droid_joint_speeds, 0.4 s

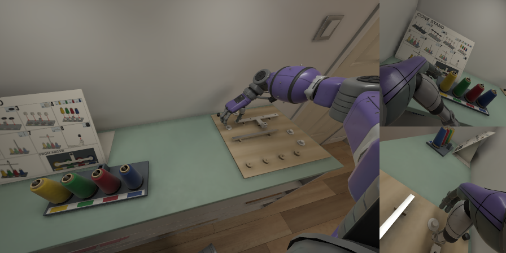R joints 98 73 -87 66 131 -72 -94, 465 -442 56, 0 1 -100, 27 96 1, 52, tips 15 13 124, 24 80 126, 6 80 125, -10 40 66. L joints 136 120 -119 104 146 -56 -15, 337 394 176, 6 -86 -50, -100 -7 0, 96, tips 15 12 123, 21 -106 124, 4 -106 125, -13 -107 122. Torso joints 409. Base. Head -29 46. Camera 164 -39 491, 61 -34 -72, -48 -87 0

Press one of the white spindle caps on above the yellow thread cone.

[-0.10, -0.06, 0.01, -0.09, 0.04, 0.05, -0.09, 0.55, 0.000, 0.012, 0.000, 0.000, -0.014, 0.000, 0.000, -0.013, 0.000, 0.000, 0.000, 0.000, 0.00, 0.00, 0.00, 0.00, 0.00, 0.00, 0.00, 0.00, 0.000, 0.000, 0.000, 0.000, 0.000, 0.000, 0.000, 0.000, 0.000, 0.000, 0.000, 0.000, 0.000, 0.000, 0.000, 0.000, 0.00, 0.00]
